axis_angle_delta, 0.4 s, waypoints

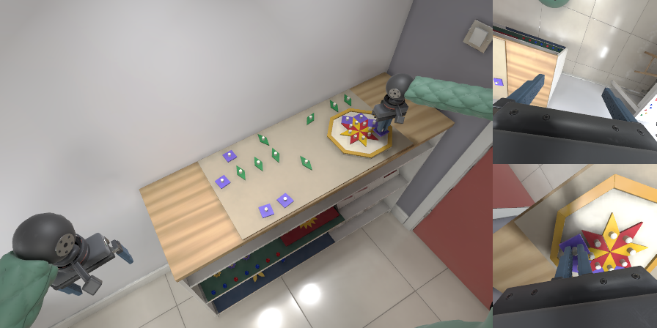R 673 -645 59, -1 0 -100, 36 93 0, 11. L 626 395 324, 0 0 -100, 0 100 0, 110. Base. Camera 264 186 990, 51 -26 -82, -55 -83 -8

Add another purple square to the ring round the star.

right position: 0.0 0.1 -1.6; rotation: -0.76 0.62 -0.19 2.3; gripper: 0.0
left position: 0.0 0.0 0.0
base: 0.0 0.0 0.0
